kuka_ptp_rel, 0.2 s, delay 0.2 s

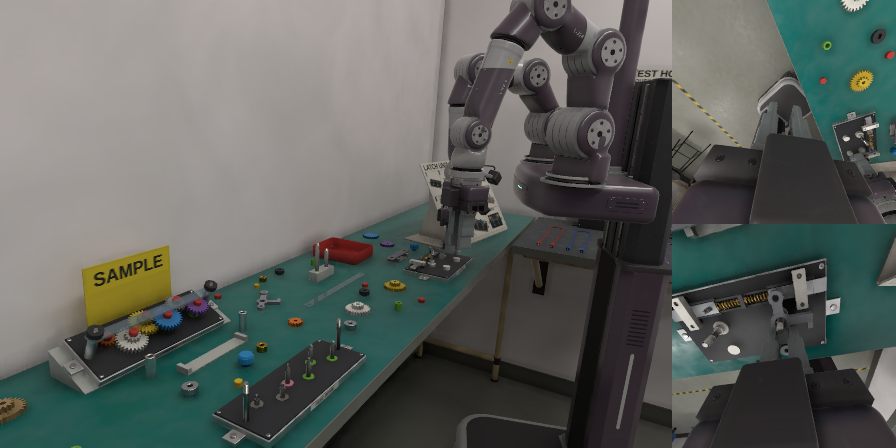R joints -28 34 41 108 0 -3 46, 301 -62 50, 0 0 -100, -32 -95 0, 15. L joints 30 -1 51 111 0 20 7, 291 321 176, 0 0 -100, 59 -81 0, 20. Torso joints 785. Base. Camera 322 1341 450, 22 -94 -24, -97 -24 4

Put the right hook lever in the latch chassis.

R: PTP_REL {A1 -0.08, A2 0.36, A3 0.13, A4 -0.27, A5 0.04, A6 -0.21, A7 0.04}
R: GRIP(9.7)
